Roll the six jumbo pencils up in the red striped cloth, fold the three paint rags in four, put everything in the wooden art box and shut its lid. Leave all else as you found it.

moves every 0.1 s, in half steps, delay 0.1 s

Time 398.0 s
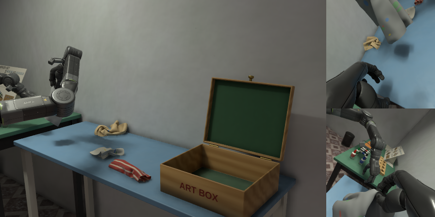C514 R365573676484598514426479564000t518547621i523559625m506557624r490543556l478542551e397574592 L323617703500600500400500490043t515482624i524424625m506424626r490460566l479461559e221560701

B499457499
B499449498
B499451499
B499462500
B500479500
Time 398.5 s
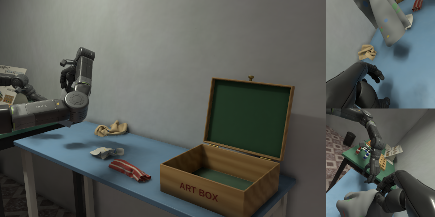C514 R386573658484598514427478565000t518547621i523559625m506557624r490543556l478542551e415574576 L343617686499600500400499491043t515482624i524424625m506424626r490460566l479461559e240560685

hold
hold
hold
hold
hold
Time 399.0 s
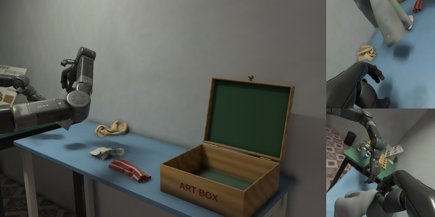C514 R385573660485598514426479565000t518547621i523559625m506557624r490543556l478542551e416574575 L342617687500600500400500491043t515482624i524424625m506424626r490460566l479461559e241560684

hold
hold
hold
hold
hold
